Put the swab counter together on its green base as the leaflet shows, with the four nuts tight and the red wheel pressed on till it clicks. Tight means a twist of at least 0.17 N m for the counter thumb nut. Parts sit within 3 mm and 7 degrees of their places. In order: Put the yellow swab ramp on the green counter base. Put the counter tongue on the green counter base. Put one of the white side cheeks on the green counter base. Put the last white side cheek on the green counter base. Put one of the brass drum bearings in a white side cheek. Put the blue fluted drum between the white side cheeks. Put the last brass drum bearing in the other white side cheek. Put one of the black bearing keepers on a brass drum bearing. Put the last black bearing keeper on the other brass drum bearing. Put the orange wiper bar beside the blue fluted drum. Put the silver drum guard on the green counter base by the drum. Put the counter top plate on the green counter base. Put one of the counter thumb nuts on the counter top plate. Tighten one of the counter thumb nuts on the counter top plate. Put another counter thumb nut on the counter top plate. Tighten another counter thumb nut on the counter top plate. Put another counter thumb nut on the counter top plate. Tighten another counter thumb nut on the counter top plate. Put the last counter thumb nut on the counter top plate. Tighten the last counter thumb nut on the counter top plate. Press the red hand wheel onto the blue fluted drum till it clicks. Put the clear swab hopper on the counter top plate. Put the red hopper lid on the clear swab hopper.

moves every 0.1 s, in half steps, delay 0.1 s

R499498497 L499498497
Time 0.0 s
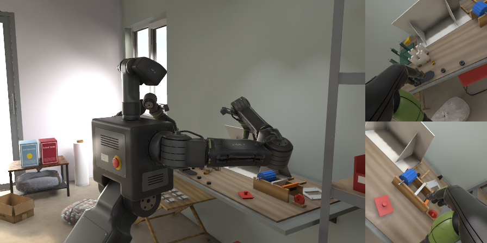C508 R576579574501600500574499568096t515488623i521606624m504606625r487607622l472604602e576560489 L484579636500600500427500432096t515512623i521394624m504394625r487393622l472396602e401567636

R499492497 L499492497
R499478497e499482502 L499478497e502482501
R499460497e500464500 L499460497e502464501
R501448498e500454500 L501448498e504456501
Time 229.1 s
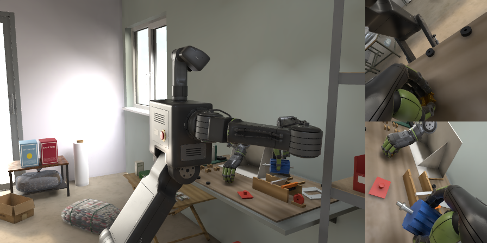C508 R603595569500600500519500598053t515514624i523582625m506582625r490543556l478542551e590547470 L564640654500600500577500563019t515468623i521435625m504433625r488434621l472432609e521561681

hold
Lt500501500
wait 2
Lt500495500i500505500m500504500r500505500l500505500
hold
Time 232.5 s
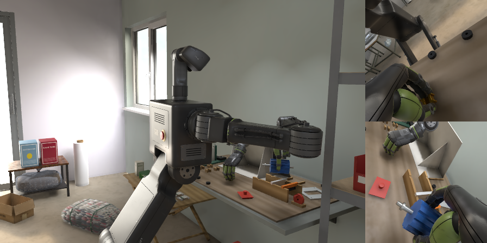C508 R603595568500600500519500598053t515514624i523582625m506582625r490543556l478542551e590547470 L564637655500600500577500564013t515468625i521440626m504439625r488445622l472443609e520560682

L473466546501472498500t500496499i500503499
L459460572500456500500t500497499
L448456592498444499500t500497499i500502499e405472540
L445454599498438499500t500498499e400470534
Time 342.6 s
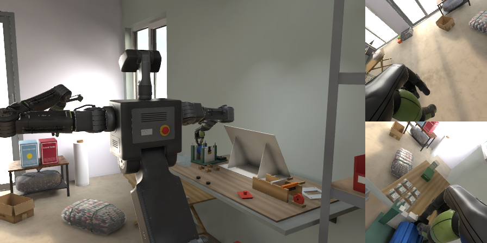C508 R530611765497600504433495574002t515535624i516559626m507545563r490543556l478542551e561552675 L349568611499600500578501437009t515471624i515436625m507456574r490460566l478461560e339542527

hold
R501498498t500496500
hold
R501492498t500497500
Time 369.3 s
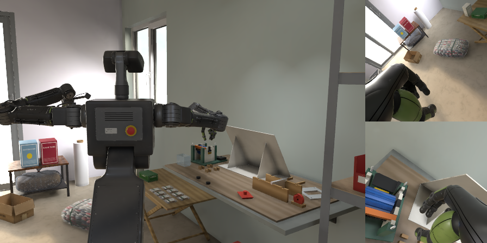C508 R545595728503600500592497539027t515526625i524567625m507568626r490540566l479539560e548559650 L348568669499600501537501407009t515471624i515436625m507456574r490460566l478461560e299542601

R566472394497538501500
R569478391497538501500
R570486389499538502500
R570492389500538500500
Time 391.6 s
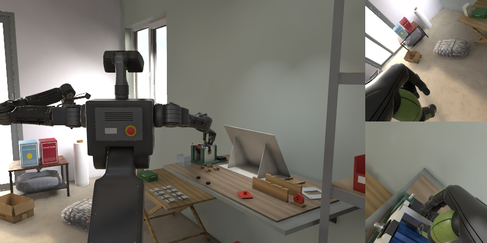C508 R546613762500600504576497565008t515535624i524558625m506558626r490543556l478541551e529563666 L348568669499600501537501407009t515471624i515436625m507456574r490460566l478461560e299542601

Rt500499500i500501500m500501500
Rt500497500i500503500m500503500
Rt500496500i500505500m500505500
Rt500494500i500506500m500507500r500498503l500499503
R501500496t500493501i500504500m500504500r500497504
Rt500492501r500498507l501498506
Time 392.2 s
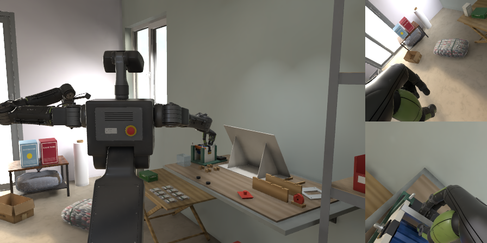C508 R546614762500600504576497565014t515534624i524563625m506563626r490543557l478541551e529563666 L348568669499600500537501407009t515471624i515436625m507456574r490460566l478461560e299542601

Rt500492501l500499504
R499490497t500491501r500500504l500500502
R499478497r500500502l500500502
R499464497t500492502r500500502
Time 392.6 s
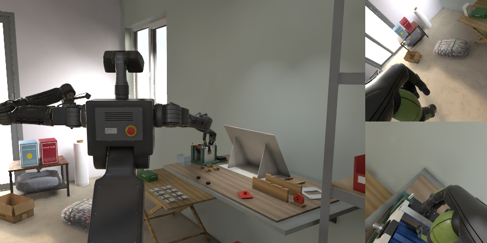C508 R546613762500600504576497565020t515530623i524565625m506565626r490541563l478540557e529563666 L348568669499600501537501407009t515471624i515436625m507456574r490460566l478461560e299542601

R501452498t500499501r500500502
R501454498t500504500l501500502
R501464498t500506499
R501478498
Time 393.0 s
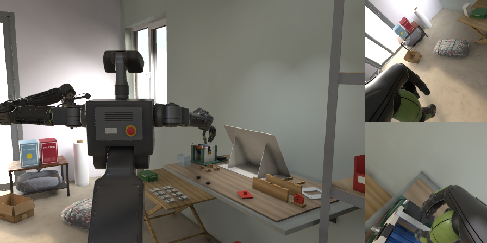C508 R545605762500600504576497565025t515525625i524565625m506565626r490540566l478539558e530560666 L348568669499600501537501407009t515471624i515436625m507456574r490460566l478461560e299542601

hold
hold
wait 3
R498498499
hold
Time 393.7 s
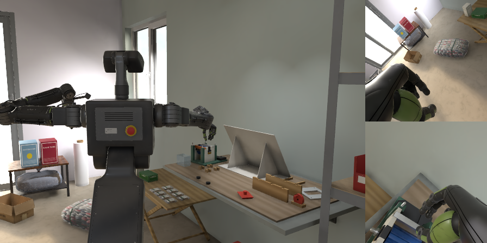C508 R546603762500600504576497565021t515529624i524565625m506565626r490540566l479539559e531558666 L348568669499600501537501407009t515471624i515436625m507456574r490460566l478461560e299542601

hold
hold
hold
Re494512500
R501500498e487524502
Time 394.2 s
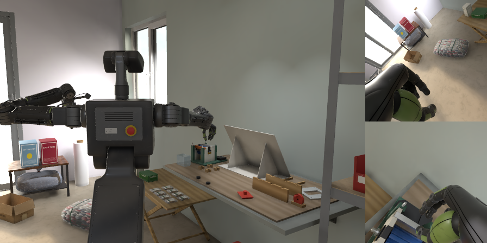C508 R545603762500600504576497565021t515529624i524565625m506565626r490540566l479539559e530558667 L348568669499600501537501407009t515471624i515436625m507456574r490460566l478461560e299542601

Re484526503
Re482526502
Re480526503
R499498496e480526503
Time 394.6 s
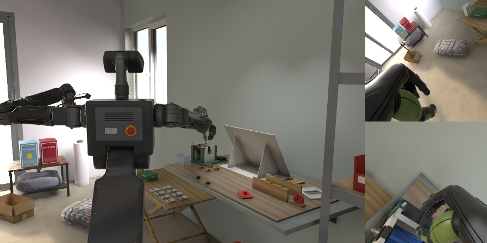C508 R545603762500600504576497565021t515529624i524565625m506565626r490540566l479539559e527564667 L348568669499600500537501407009t515471624i515436625m507456574r490460566l478461560e299542601

R499500496e479524505
Re475524506
Re472520507
Re474516508
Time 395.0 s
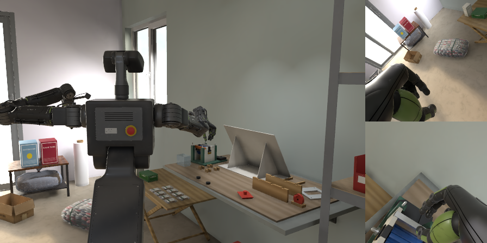C508 R545603762500600504576497565021t515529624i524565625m506565626r490540566l479539559e523569668 L348568669499600501537501407009t515471624i515436625m507456574r490460566l478461560e299542601

Re471516509
R501500498e467514509
Re467512509
R499500497e467510509
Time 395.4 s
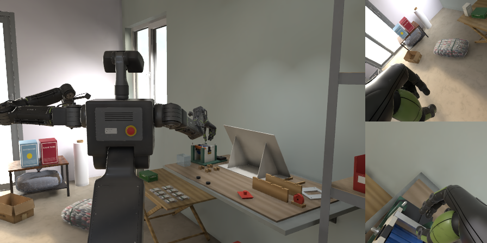C508 R545602762500600505576497565021t515529624i524565625m506565626r490540566l479539559e517573669 L348568669499600501537501407009t515471624i515436625m507456574r490460566l478461560e299542601

Re467508509
Re466504511
Re466502511
R500494481500510500500
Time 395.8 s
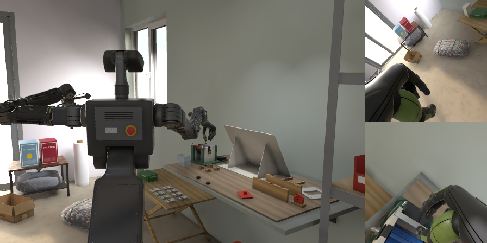C508 R545603762500600505576497565021t515529624i524565625m506565626r490540566l479539559e510575671 L348568669499600501537501407009t515471624i515436625m507456574r490460566l478461560e299542601

R502490458498522499500
R505488427498538499500
R506482402498554499500
R506480388497562501500
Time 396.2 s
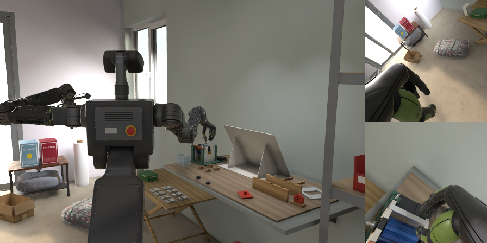C508 R546601754501600504585497553021t515529624i524565625m506565626r490540566l479539559e507581669 L348568669499600500537501407009t515471624i515436625m507456574r490460566l478461560e299542601

R505478385497564501500
R505478385496566501500
R505478385496566501500e474522491
R505478387497564501500e433512503
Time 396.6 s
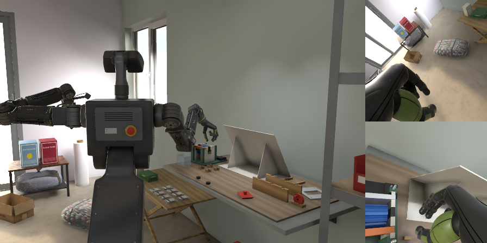C508 R546597730502600504600498509021t515529624i524565625m506565626r490540566l479539559e504591663 L348568669499600501537501407009t515471624i515436625m507456574r490460566l478461560e299542601

R505478387497564503500e406498513
R503478384495564502500e408484518
R503478384496564501500e426478516
R506478383496566501500e441474515
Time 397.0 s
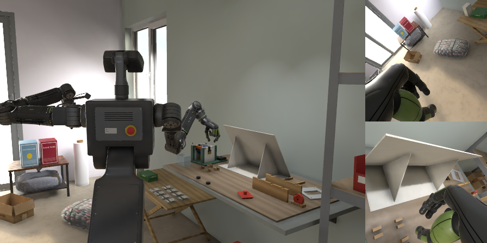C508 R547593706501600503593500462021t515529624i524565625m506565626r490540566l479539559e488592665 L348568669499600500537501407009t515471624i515436625m507456574r490460566l478461560e299542601

R506478383496566501500e458470517
R506478389496562501500e473470516
R506478394497560501500e486470516
R505482417497548501500e495474515
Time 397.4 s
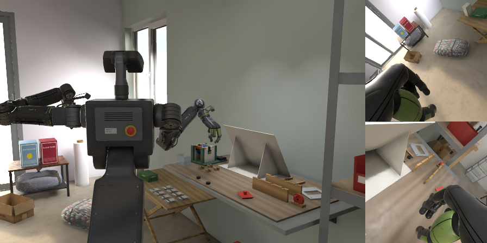C508 R547589681501600502565501424021t515529624i524565625m506565626r490540566l479539559e478587668 L348568669499600501537501407009t515471624i515436625m507456574r490460566l478461560e299542601

R506488443497532501500e500484511
R505492470498516499500e502492505
R504496489498506499500
hold
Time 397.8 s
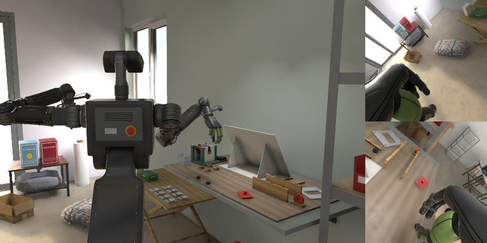C508 R547586668500600501544501410021t515529624i524565625m506565626r490540566l479539559e477583670 L348568669500600501537501407009t515471624i515436625m507456574r490460566l478461560e299542601

hold
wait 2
R504498499
hold
hold
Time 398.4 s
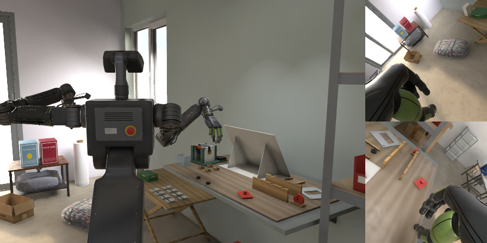C508 R548586668500600500543500410021t515529624i524565625m506565626r490540566l479539559e478583670 L348568669500600501537501407009t515471624i515436625m507456574r490460566l478461560e299542601

hold
B501498498
B502489490
B505475477
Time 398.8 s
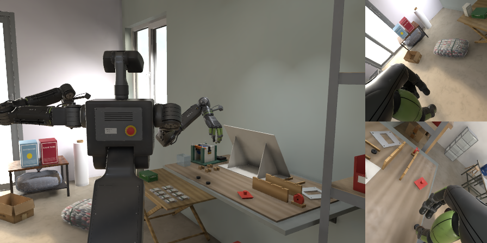C508 R548586668500600500543500410021t515529624i524565625m506565626r490540566l479539559e478583670 L348568669500600501537501407009t515471624i515436625m507456574r490460566l478461560e299542602

R511504498 B508460464
B509449455
B510443449
B510442448
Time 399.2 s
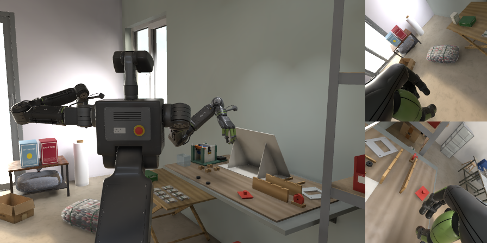C508 R570586660500600500534500406021t515529624i524565625m506565626r490540566l479539559e502583668 L371568680500600501527501404009t515471624i515436625m507456574r490460566l478461560e316542619

B510446451
B508454458
B506465468
B504479480
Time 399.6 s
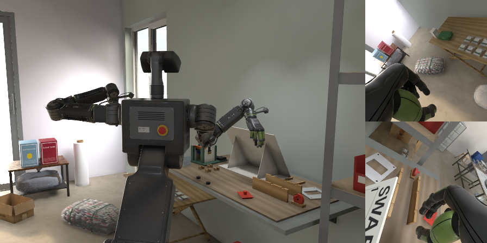C508 R603587644500600500520500402021t515529624i524565625m506565626r490540566l479539559e534583662 L409568693499600501514501401009t515471624i515436625m507456574r490460566l478461560e344542638

hold
hold
hold
hold
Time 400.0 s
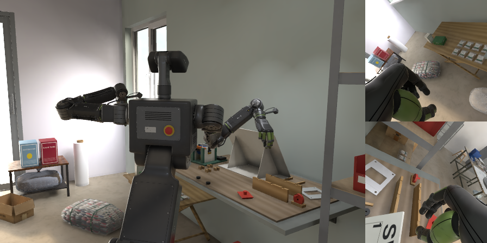C508 R609586639500600500517500401021t515529624i524565625m506565626r490540566l479539559e542583660 L417568695499600501510501400009t515471624i515436625m507456574r490460566l478461560e351542642

hold
hold
hold
hold
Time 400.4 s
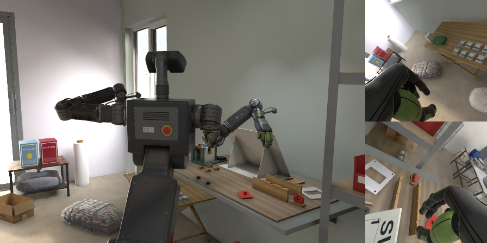C508 R609586639500600500517500401021t515529624i524565625m506565626r490540566l479539559e542583660 L417568695500600501510501400009t515471624i515436625m507456574r490460566l478461560e351542643

hold
hold
Ri500501500m500499499
Rt499493502i499509502m499495497
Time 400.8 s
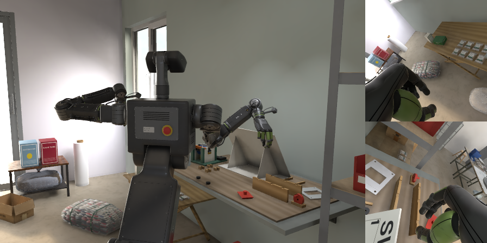C508 R609586639500600500517500401021t515529624i524565625m506565626r490540566l479539559e542583660 L417568695500600501510501400009t515471624i515436625m507456574r490460566l478461560e351542643

Rt499479503i497524503m499482480
Rt500466500i495533500m499479462
Rt500466497i495531496m499485459
Rt501477496m500496470
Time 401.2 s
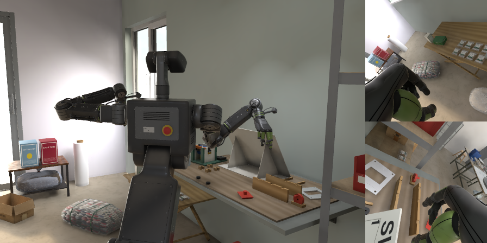C508 R609586639500600500517500401049t515504626i521592628m504544597r490540566l479539559e542583660 L417568695500600501510501400009t515471624i515436625m507456574r490460566l478461560e351542643

Rm501501488
Ri497502499m501500495
Rm501500497
hold
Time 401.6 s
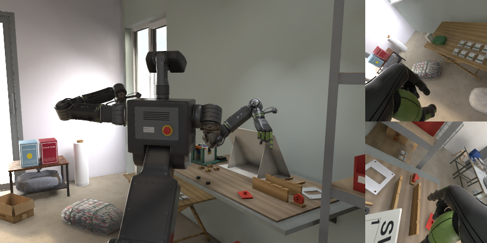C508 R609586639500600500517500401072t515488623i517605624m506543577r490540566l479539559e542583660 L417568695500600501510501400009t515471624i515436625m507456574r490460566l478461560e351542643

R505498493
R511496487501502496500e503494503
R521494478501504492500e502488505
R528492470500506489500e504484508
